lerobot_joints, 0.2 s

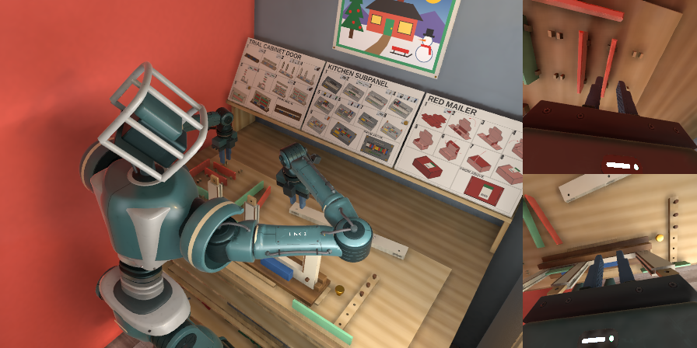R joints 101 59 -85 126 90 -93 -115, 401 -218 287, 24 0 -97, 3 -100 1, 24. L joints 76 29 -80 45 79 -83 106, 618 300 95, 1 0 -100, 100 0 1, 26. Torso joints 432. Base. Camera -459 -743 1154, 63 49 -61, 63 -77 3
{"right_j1.pos": 101.2, "right_j2.pos": 59.2, "right_j3.pos": -85.5, "right_j4.pos": 126.2, "right_j5.pos": 90.1, "right_j6.pos": -92.7, "right_j7.pos": -115.0, "right_grip.pos": 22, "left_j1.pos": 75.8, "left_j2.pos": 28.6, "left_j3.pos": -79.7, "left_j4.pos": 44.5, "left_j5.pos": 78.7, "left_j6.pos": -83.0, "left_j7.pos": 105.6, "left_grip.pos": 23, "t1.pos": 431.6, "forward.pos": 0.0, "left.pos": 0.0, "turn_left.pos": 0.0}

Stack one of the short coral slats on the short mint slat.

{"right_j1.pos": 101.2, "right_j2.pos": 59.2, "right_j3.pos": -85.5, "right_j4.pos": 126.2, "right_j5.pos": 90.0, "right_j6.pos": -92.7, "right_j7.pos": -115.0, "right_grip.pos": 22, "left_j1.pos": 73.8, "left_j2.pos": 28.4, "left_j3.pos": -79.7, "left_j4.pos": 44.1, "left_j5.pos": 78.0, "left_j6.pos": -81.5, "left_j7.pos": 105.9, "left_grip.pos": 23, "t1.pos": 431.6, "forward.pos": 0.0, "left.pos": 0.0, "turn_left.pos": 0.0}
